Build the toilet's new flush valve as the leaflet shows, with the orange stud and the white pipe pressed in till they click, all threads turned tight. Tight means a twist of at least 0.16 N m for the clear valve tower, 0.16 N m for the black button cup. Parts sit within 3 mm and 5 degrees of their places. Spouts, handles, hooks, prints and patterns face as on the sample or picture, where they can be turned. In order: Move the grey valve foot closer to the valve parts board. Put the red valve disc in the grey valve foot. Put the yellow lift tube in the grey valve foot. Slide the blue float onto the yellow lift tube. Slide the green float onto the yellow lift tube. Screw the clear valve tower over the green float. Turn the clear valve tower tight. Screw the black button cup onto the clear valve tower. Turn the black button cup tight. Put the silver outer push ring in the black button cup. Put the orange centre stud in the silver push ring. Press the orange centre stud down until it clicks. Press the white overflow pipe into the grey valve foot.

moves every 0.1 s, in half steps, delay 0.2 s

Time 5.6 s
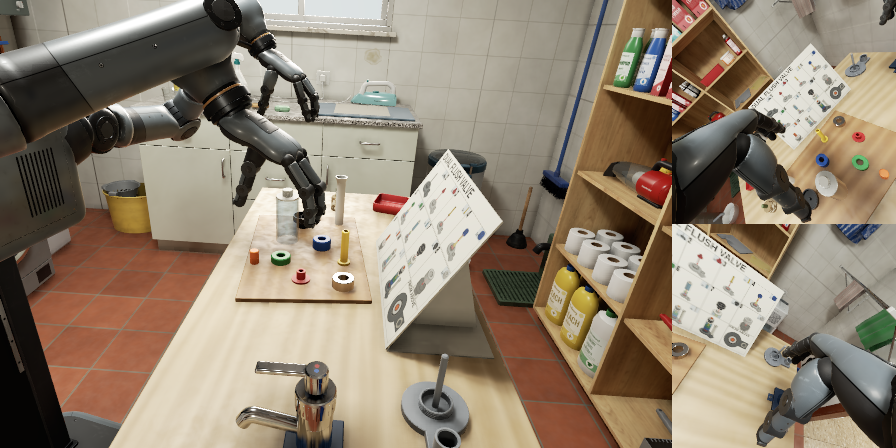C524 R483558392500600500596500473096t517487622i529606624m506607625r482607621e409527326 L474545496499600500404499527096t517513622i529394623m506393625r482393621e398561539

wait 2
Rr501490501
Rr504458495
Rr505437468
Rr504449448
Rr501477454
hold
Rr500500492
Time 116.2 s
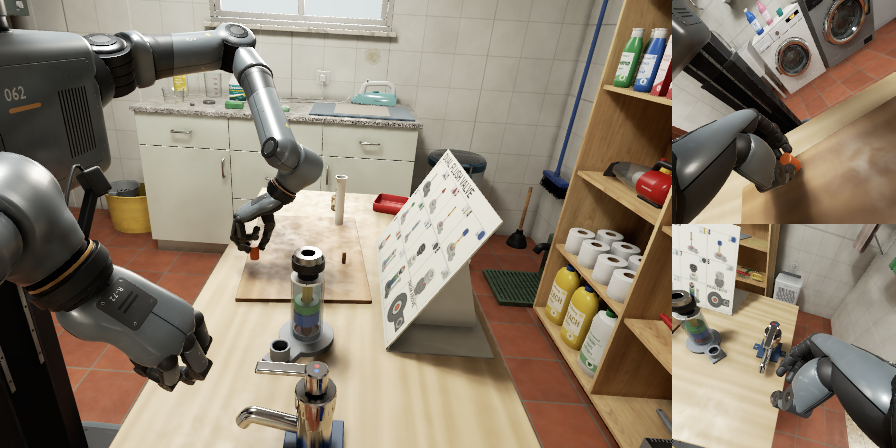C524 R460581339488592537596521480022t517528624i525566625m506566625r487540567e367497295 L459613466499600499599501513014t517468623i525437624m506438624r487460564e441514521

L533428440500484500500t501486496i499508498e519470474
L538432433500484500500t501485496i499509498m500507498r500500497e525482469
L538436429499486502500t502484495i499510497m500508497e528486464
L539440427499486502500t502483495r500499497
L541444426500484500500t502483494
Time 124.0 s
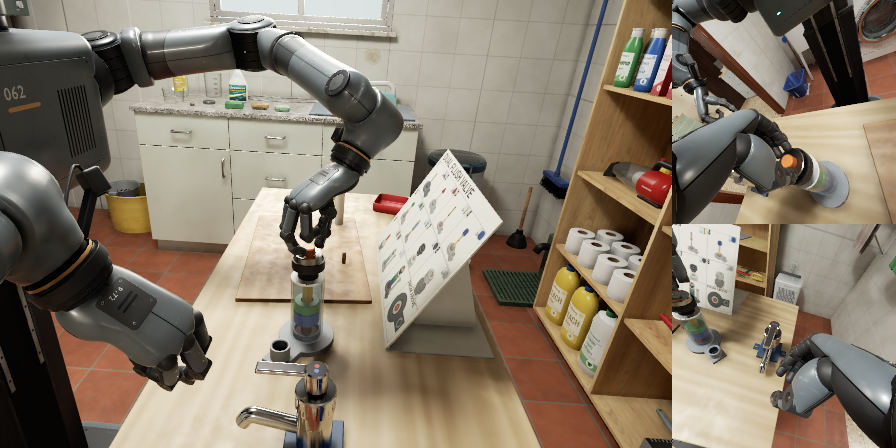C524 R460581339488592537596521480022t517528624i525566625m506566625r487540567e367497295 L493580405500600499583501556021t517472624i525434625m506435624r487460567e461509481

Lt500497499m500501499
Lt501488496i499507498m500504498r500500498
Lt502479492i499512496m500508496r500500497
L500500500t503477491i499513495m500510496
L500498500t503477491i499514495m500510496r500500497
L500496500r500500497
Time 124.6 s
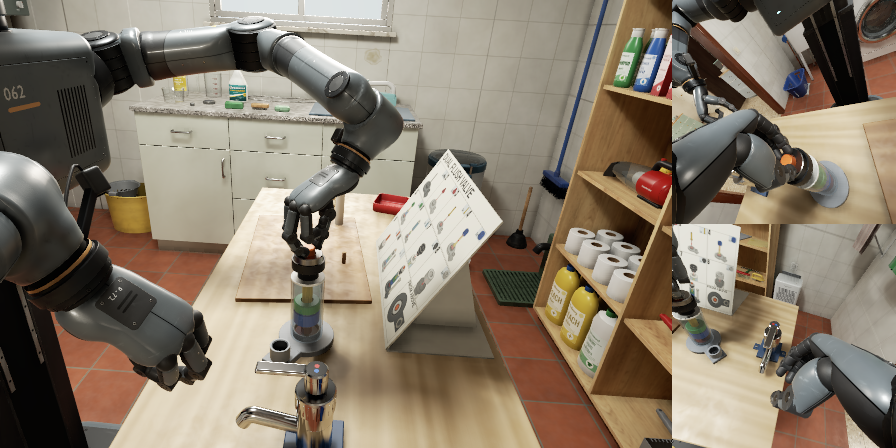C524 R460581339488592537596521480022t517528624i525566625m506566625r487540567e367497295 L493580405500600499583501556013t517468623i525439625m506439624r487460565e461509481

L500494500
Lt503478492r500500497
hold
hold
Lr500499498
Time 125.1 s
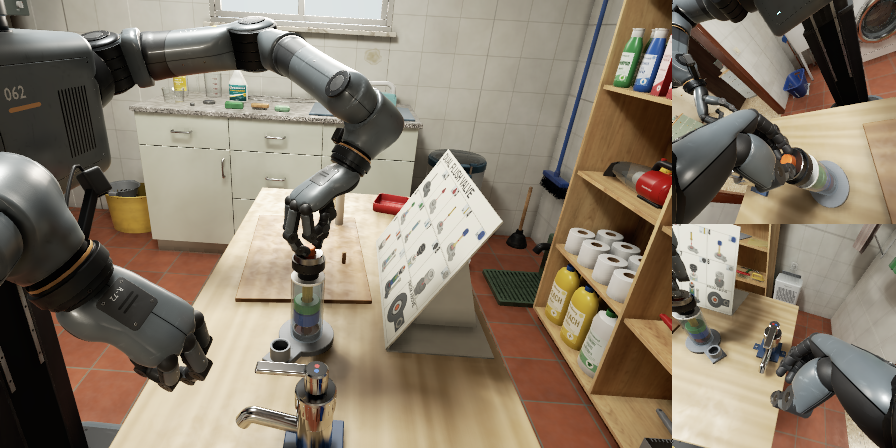C524 R460581339488592537596521480022t517528624i525566625m506566625r487540567e367497295 L493580405500600499583501556012t517467623i525439625m506439624r487460561e461509481

Lt501488497i499507498m500505498r500500499
L498500499t500501500i500501500m500501500r500500501
Li500499500m500499500
Lt500501500i500498500m500498500
Lt500501500i500497500m500497500
Li500497500m500497500
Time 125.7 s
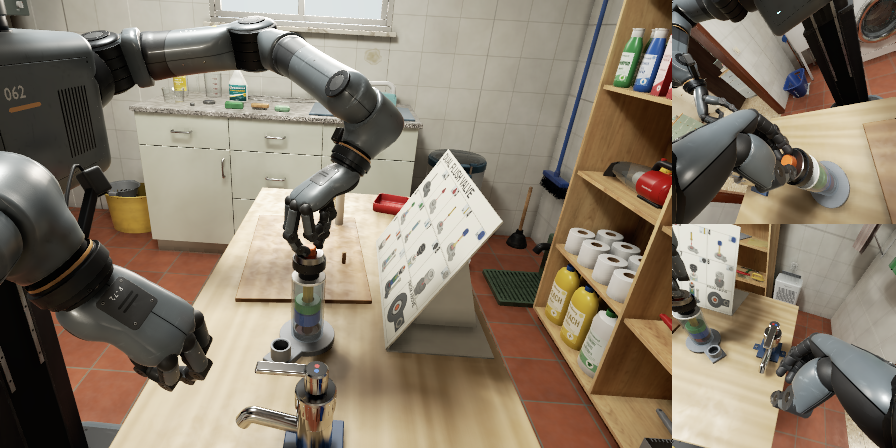C524 R460581339488592537596521480022t517528624i525566625m506566625r487540567e367497295 L493580405500600499583500556015t517470623i525438625m506439624r487460559e461509481

Lt500506500i501493500m500493501r500500503
Lt500507500r500500505
Lm500495500r500500505
Lt500502500r500500504
L500498503i500499500m500498500
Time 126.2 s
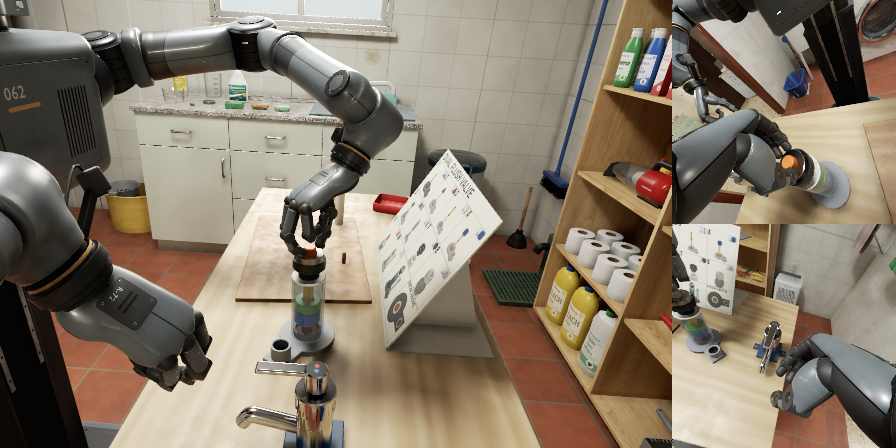C524 R460581339488592537596521480022t517528624i525566625m506566625r487540567e367497295 L492580405500600499583501556027t517475623i526431625m506432625r487460562e461509481

L501484506500498500500t500505500i501494500m500493500
L502468514500494500500t500507500i501492500m500492500
L506464543500488500500e487472540
L510466576500486500500i500497500e478470563
L512476597500484500500e474482575
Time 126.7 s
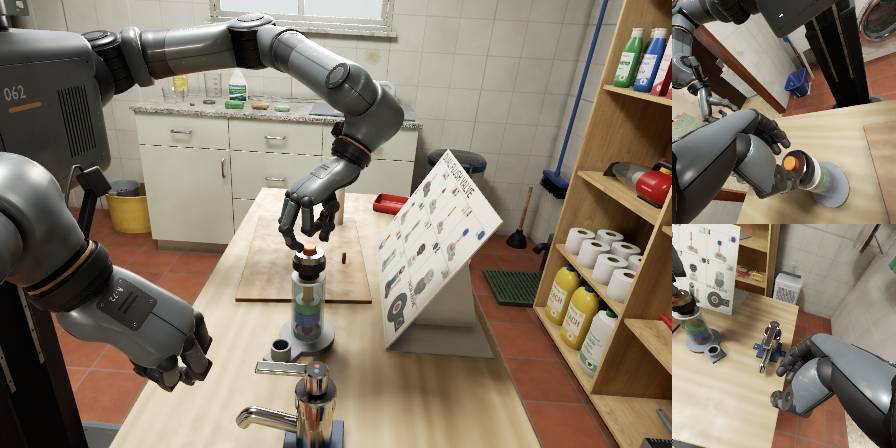C524 R460581339488592537596521480022t517528624i525566625m506566625r487540567e367497295 L493576407500600499582500558040t517481623i526425625m506425624r487460566e460507483

L513488603499484502500e469490574
L515496604500484503500e467492567
L514498601502484501500e466494562
L514500601502484501500e467500557
L514504601502484501500e466502552
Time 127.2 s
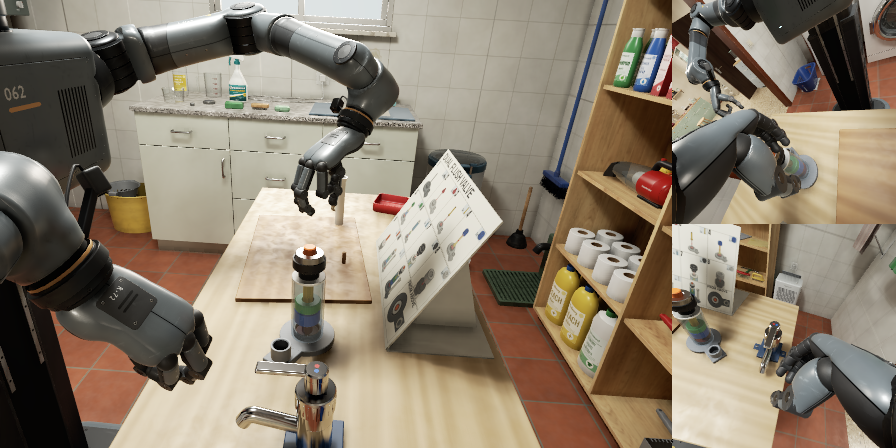C524 R460581339488592537596521480022t517528624i525566625m506566625r487540567e367497295 L496571431500600499572501569046t517484623i526422625m506422624r487460566e452502502

L516506602500482500500e466502547
L515506604500482500500e467502543
L513508603500484500500e469502537
L514510601502484501500
L514510601503484500500
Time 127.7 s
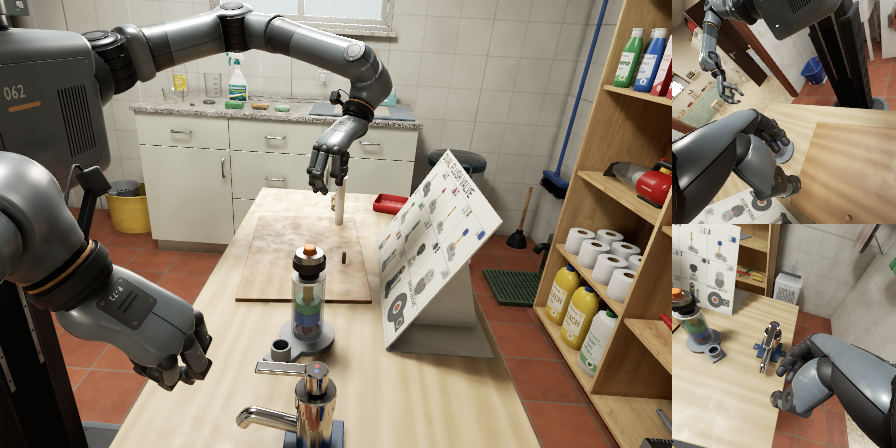C524 R460581339488592537596521480022t517528624i525566625m506566625r487540567e367496295 L500572460500600499560501580046t517484623i526422625m506422624r487460566e443503516

L514512601501484498500
L514512601500484500500
L514514601500484500500e489508512
L515516599500482500500e495508507
L512516600502482501500e499512504
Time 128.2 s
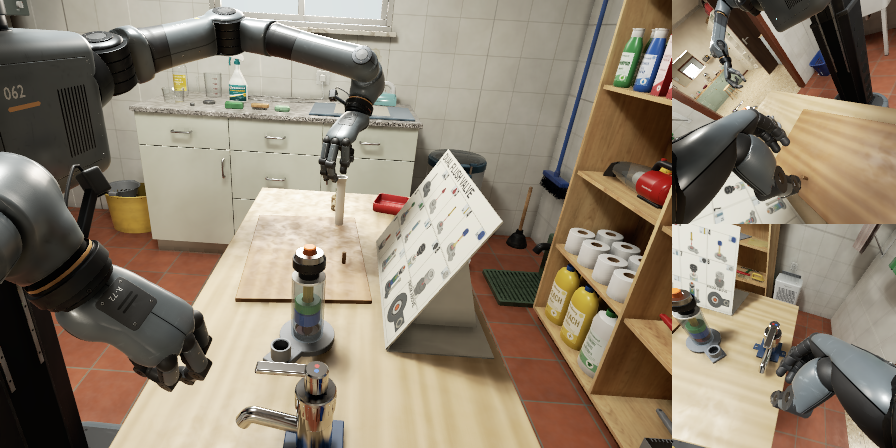C524 R460581339488592537596521480022t517528624i525566625m506566625r487540567e367496295 L504575487500600499546501589046t517484623i526422625m506422624r487460566e436505524

L512518600502484501500e506518499
L513518595501484498500
L511520581501484498500
L509518563502486501500
L507514542502490501500
